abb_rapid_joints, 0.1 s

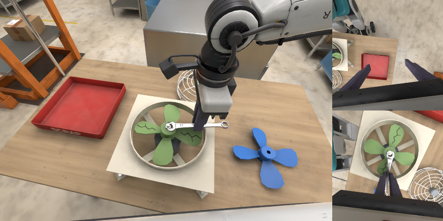R joints 114 33 -108 120 -74 76 -4, 359 -106 135, 0 0 -100, 100 -6 0, 12. L joints -16 131 26 81 128 -100 10, 417 437 352, 0 0 -100, 0 100 0, 128. Torso joints 329. Base. Head -4 53. Camera 144 -5 490, 60 -4 -80, -7 -100 0
T_ROB_R: MoveAbsJ [114.3,32.9,-108.2,120.2,-74.4,76.2,-4.1], vmax, fine, tool0;
T_ROB_R: g_MoveTo 12.5;
T_ROB_L: MoveAbsJ [-15.9,130.6,25.9,81.2,128.0,-99.6,9.7], vmax, fine, tool0;
T_ROB_L: g_MoveTo 128.0;
Set_torso [329.5];
Set_base [0.0,0.0,0.0];
Set_head [-3.9,53.1];

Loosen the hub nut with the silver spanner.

T_ROB_R: MoveAbsJ [114.0,32.2,-107.8,119.7,-74.5,76.4,-5.0], vmax, fine, tool0;
T_ROB_R: g_MoveTo 0.0;
T_ROB_L: MoveAbsJ [-15.9,130.5,25.9,81.2,127.9,-99.6,9.6], vmax, fine, tool0;
Set_base [-0.1,0.1,0.0];
Set_head [-3.8,53.1];
